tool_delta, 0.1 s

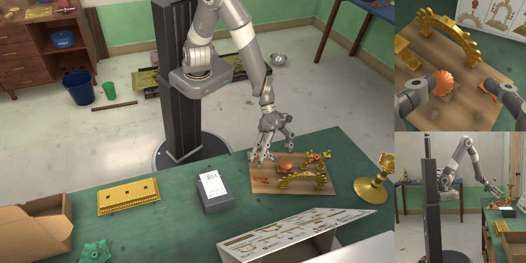R 332 834 672, 29 74 -61, -86 -8 -50, 67, tips 0 -46 176, 30 124 157, 0 44 178, -30 125 156. Base. Camera 960, -1 72 69, 100 1 0

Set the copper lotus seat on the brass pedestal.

R499476498498509503501t500500500i500500500m500500500r500500500
